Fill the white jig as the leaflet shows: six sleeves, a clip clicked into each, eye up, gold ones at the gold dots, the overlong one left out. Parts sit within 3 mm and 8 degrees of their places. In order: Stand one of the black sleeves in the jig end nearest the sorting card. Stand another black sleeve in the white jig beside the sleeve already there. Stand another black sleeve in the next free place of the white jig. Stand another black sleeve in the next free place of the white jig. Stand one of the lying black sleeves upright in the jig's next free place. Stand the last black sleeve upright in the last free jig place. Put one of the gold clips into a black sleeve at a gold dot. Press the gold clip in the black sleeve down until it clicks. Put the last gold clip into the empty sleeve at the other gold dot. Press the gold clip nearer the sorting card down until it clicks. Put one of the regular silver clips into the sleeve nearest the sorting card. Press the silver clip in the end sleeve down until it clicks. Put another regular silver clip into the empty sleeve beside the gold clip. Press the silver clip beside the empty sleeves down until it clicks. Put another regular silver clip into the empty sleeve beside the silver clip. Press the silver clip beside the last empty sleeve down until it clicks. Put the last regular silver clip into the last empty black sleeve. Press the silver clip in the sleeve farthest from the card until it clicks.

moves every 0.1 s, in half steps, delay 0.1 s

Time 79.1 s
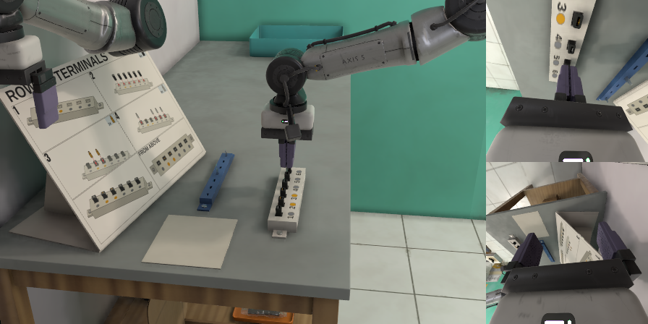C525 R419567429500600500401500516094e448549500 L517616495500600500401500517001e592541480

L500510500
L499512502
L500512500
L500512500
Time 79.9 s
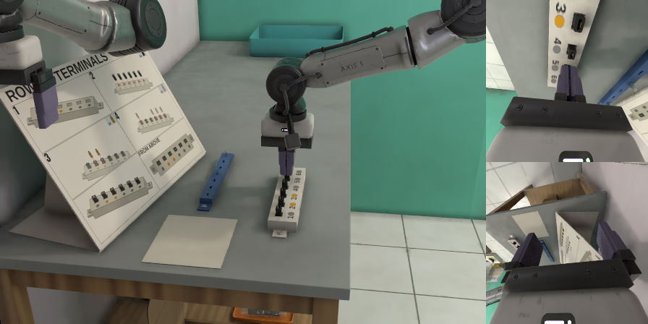C525 R419567429500600500401500516094e447549500 L517621495500600500401500517001e591542481

hold
L500500500500500500511
hold
hold
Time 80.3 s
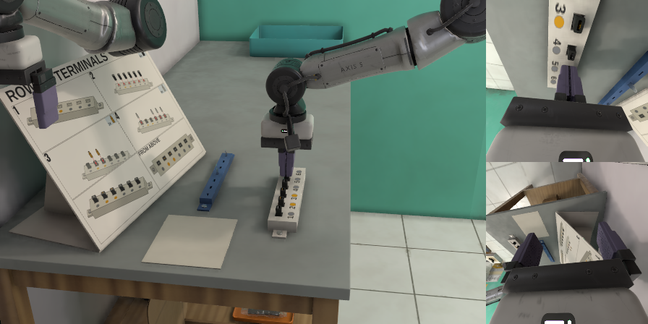C525 R419567429500600500401500516094e447549500 L517621495500600500401500517001e591542481

hold
hold
L499496502
L496492502
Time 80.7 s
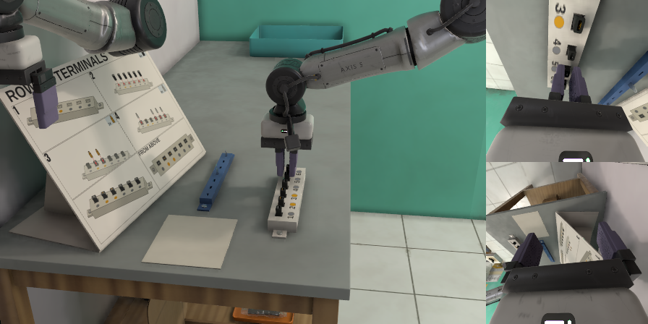C525 R419567429500600500401500516094e448549500 L517621495500600500401500517012e591542481

L490494502
L485500503
L486510501
L494518500
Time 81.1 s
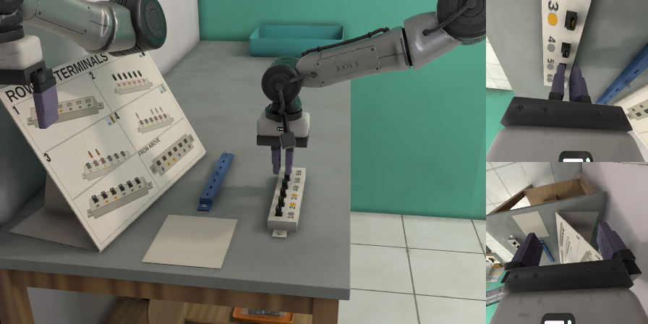C525 R419567429500600500401500516094e448549500 L515620496500600500401500517012e589542481

L500516500
hold
hold
hold
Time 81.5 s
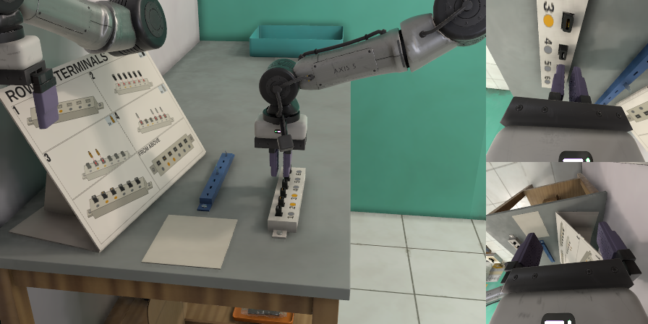C525 R419567429500600500401500516094e448549500 L514621496500600500401500517012e588543482

hold
L503496503e501496493
L500480506
L483474520
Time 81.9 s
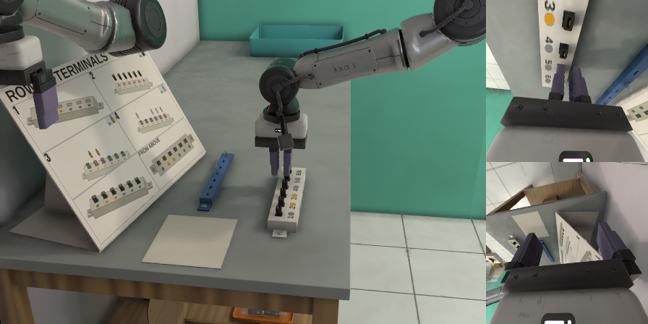C525 R418567429500600500401500516094e448549500 L515620496500600500401500517012e588543481

L463474539
L441484565
L429492582e430538535
L424502590e419540541
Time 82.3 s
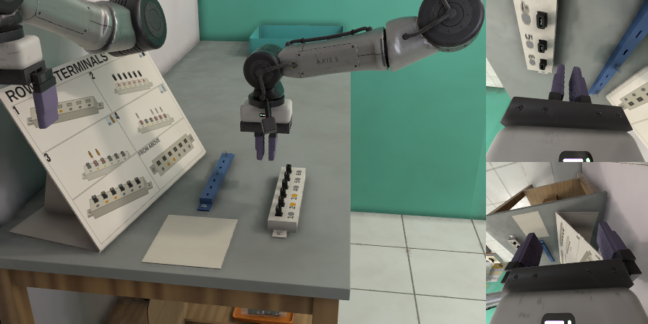C525 R419567429500600500401500516094e447549500 L504616508500600500401500517012e579548486

L423506589
L432512579
L444516565
L462518544
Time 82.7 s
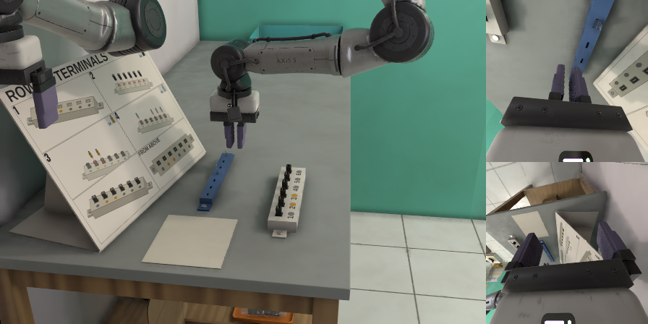C525 R418567429500600500401500516094e448549500 L489618525500600500401500517012e564555496

L478516526
L491510511
hold
hold
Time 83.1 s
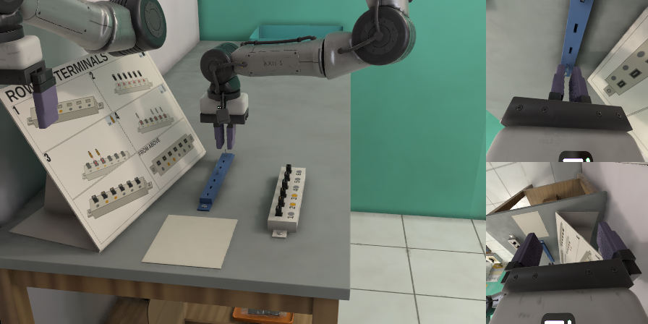C525 R419567429500600500401500516094e448549500 L486621528500600500401500517012e560556499

hold
L500508500
L500514500e494498495
L500520500
L500520497
L500514500
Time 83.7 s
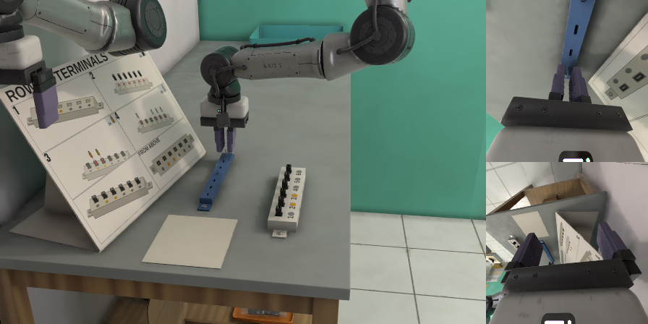C525 R418567429500600500401500516094e448549500 L486624528500600500401500517012e559556499

hold
hold
L500500500500500500488
hold
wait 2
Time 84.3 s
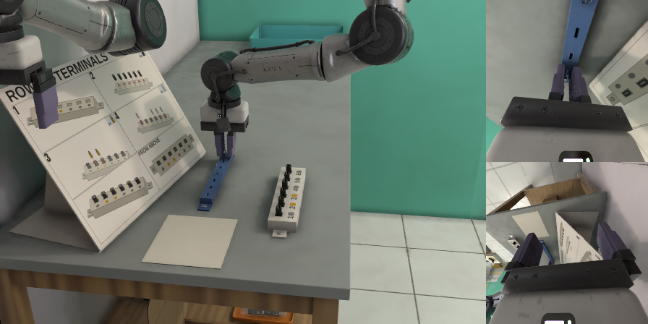C525 R419567429500600500401500516094e448549500 L486625528500600500401500517012e559556499

hold
hold
L500496500
L500484500
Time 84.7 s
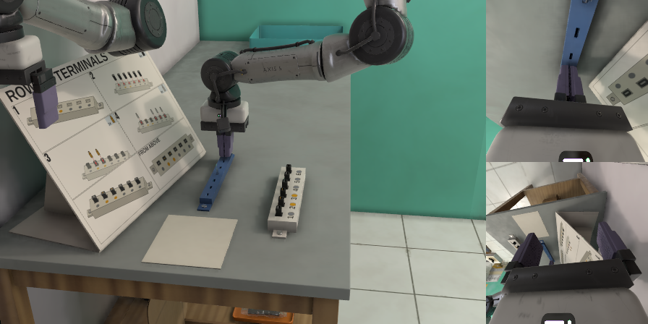C525 R419567429500600500401500516094e448549500 L486625528500600500401500517001e559556499

L503470497
L517464486
L538466472
L565472453e565480459
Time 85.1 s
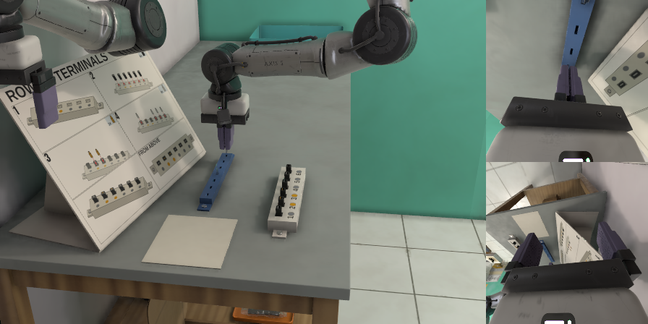C525 R418567429500600500401500516094e448549500 L487620527500600500401500517001e562556498

L581478440e580470450
L589486431e589464453
L587492433e589460461
L581498440e579460467
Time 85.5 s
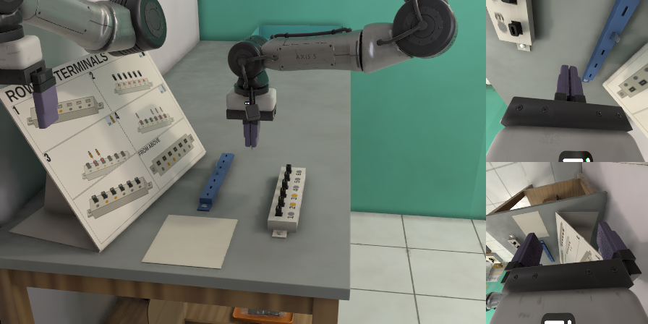C525 R419567429500600500401500516094e448549500 L503615516500600500401500517001e578550489

L567504450
L547510464
L527512478
L511508491
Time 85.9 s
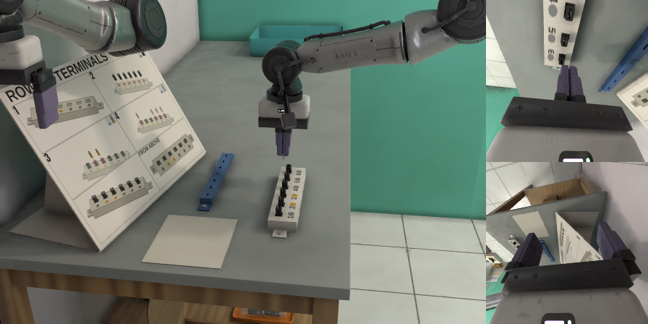C525 R419567429500600500401500516094e447549500 L517615505500600500401500517001e592543484

L503504497
hold
hold
hold
L500504500
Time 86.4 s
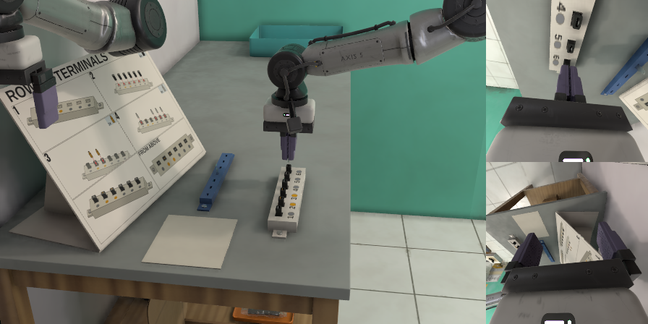C525 R419567429500600500401500516094e448549500 L519616504500600500401500517001e593542484

L500510500
L499512502
L499512502
L500512500
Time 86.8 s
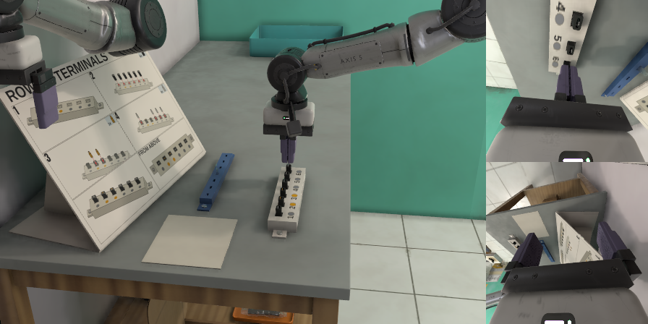C525 R419567429500600500401500516094e448549500 L518618504500600500401500517001e592543484

L501512498
L500510500
L500510500
hold
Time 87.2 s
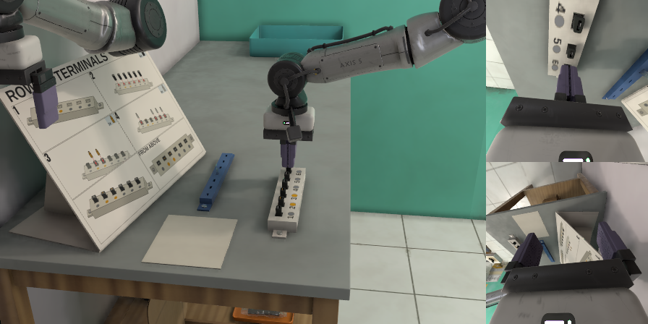C525 R419567429500600500401500516094e447549500 L519621504500600500401500517001e592543485

hold
hold
L499500502500500500511
hold
hold
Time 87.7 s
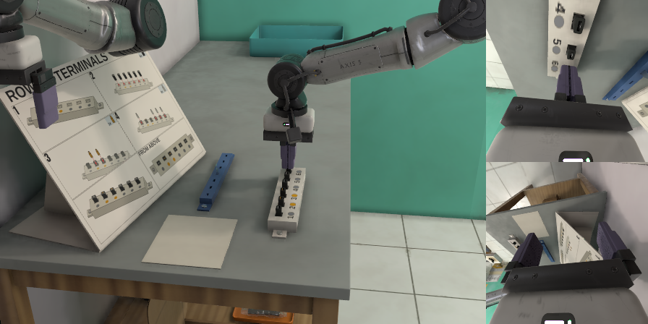C525 R419567429500600500401500516094e447549500 L519621504500600500401500517001e592543485

hold
hold
hold
L500498500
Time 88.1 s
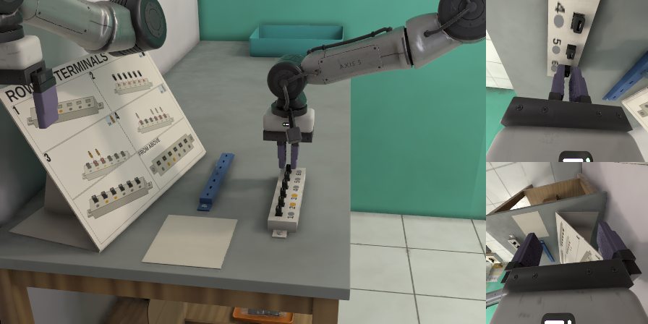C525 R419567429500600500401500516094e448549500 L519621504500600500401500517012e592543485

L497494500
L494492500
L487496502
L485504503
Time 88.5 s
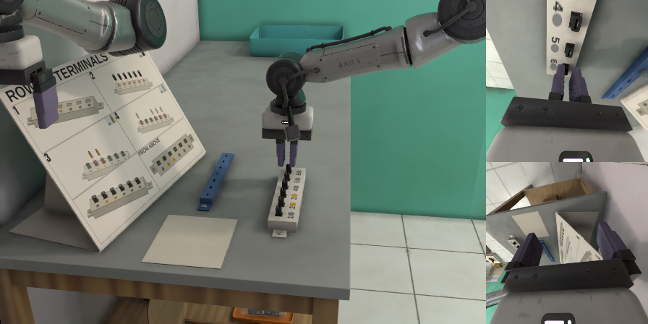C525 R419567429500600500401500516094e448549500 L518620504500600500401500517012e591543485

L490514502
L497518500
L503516500
hold
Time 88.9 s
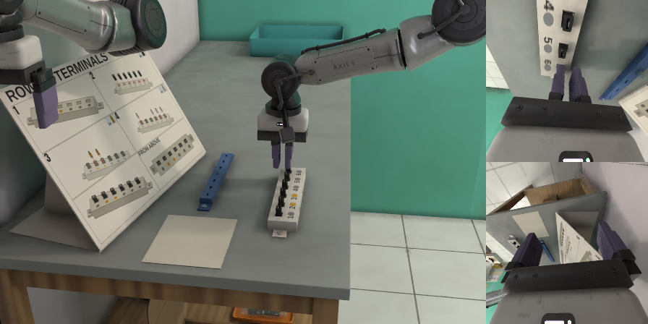C525 R419567429500600500401500516094e448549500 L516621504500600500401500517012e589545485

hold
L503498500e499496492
L503478500500500500540
L501450496500500500540
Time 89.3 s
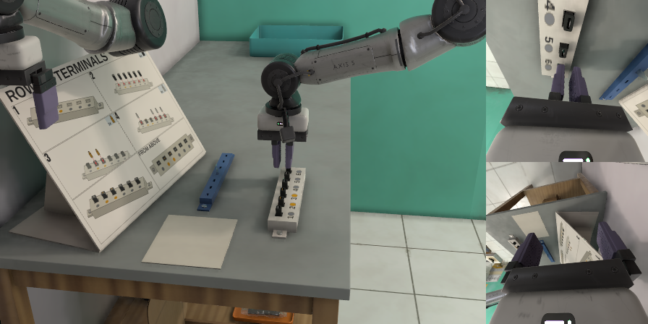C525 R419567429500600500401500516094e448549500 L516620504500600500401500517012e589544485

L504428490500500500540
L507418477500500500540e521474470
L508416467500502500540
L508432470500502500540
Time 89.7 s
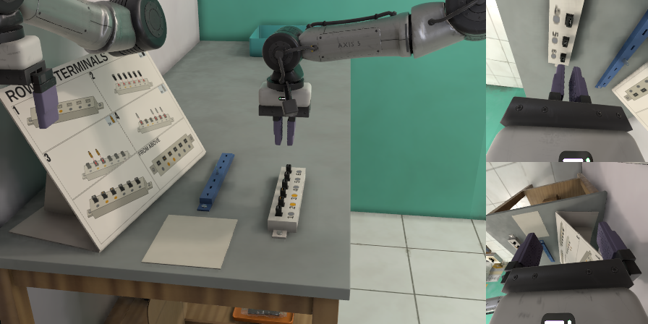C525 R419567429500600500401500516094e448549500 L517605501500600500401500517012e593541481

L504454483500500500540
L502478494501500498540
L500494497501500498535
L500500497
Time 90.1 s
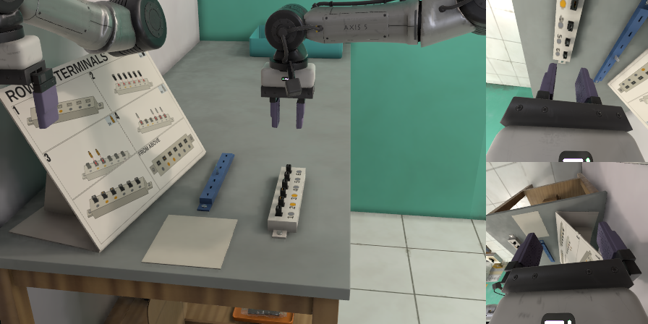C525 R419567429500600500401500516094e448549500 L518597498500600500402500517039e595537477

hold
hold
hold
hold
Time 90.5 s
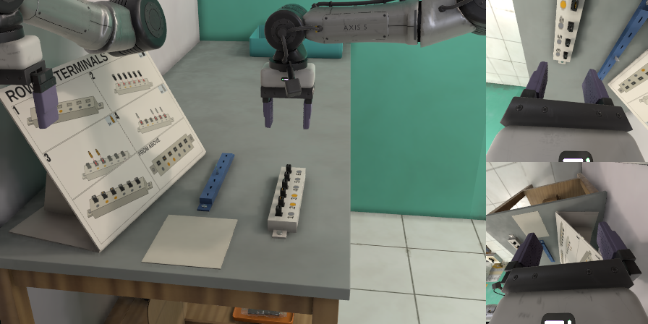C525 R419567429500600500401500516094e448549500 L518597497501600500401500517060e595537477

hold
hold
hold
hold
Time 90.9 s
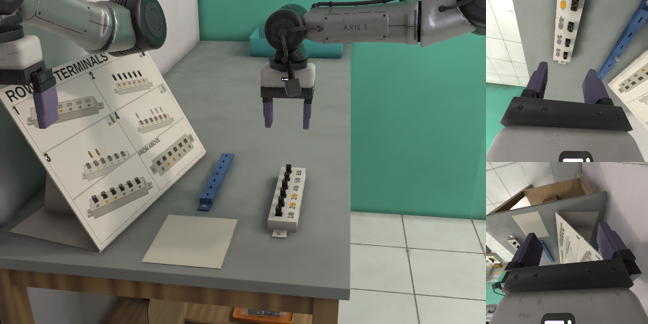C525 R419567429500600500401500516094e447549500 L518597497501600500401500517060e595537477

hold
hold
hold
hold
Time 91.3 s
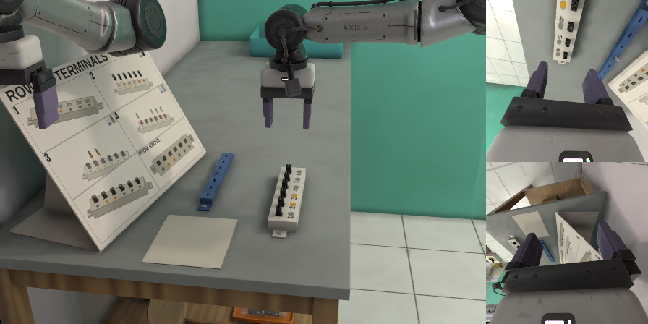C525 R419567429500600500401500516094e447549500 L518597497501600500401500517060e595537477

done
